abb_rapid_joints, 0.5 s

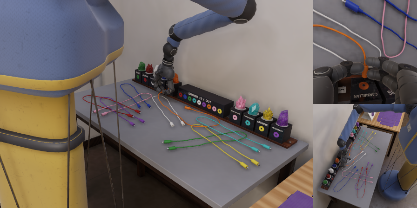R joints 69 34 -100 89 -56 -16 76, 769 -131 44, 10 16 -98, 45 87 19, 3, tips 0 -13 158, 15 10 159, -15 15 159. Torso joints 920. Base. Camera -837 -649 723, 86 30 -41, 34 -94 2
MoveAbsJ [68.7,34.4,-100.0,89.0,-55.7,-16.0,76.5], vmax, fine, tool0;
g_MoveTo 2.7;
Set_thumb [0.0,-12.8,158.1];
Set_index [15.2,9.8,159.4];
Set_middle [-15.2,14.9,159.3];
Set_torso [919.6];
Set_base [0.0,0.0,0.0];

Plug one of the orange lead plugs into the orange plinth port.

MoveAbsJ [68.3,34.2,-100.1,88.2,-55.0,-16.2,75.8], vmax, fine, tool0;
g_MoveTo 0.0;
Set_thumb [0.0,8.2,142.8];
Set_index [15.2,-7.6,149.0];
Set_middle [-15.2,-2.8,149.8];
Set_base [0.0,0.1,0.0];
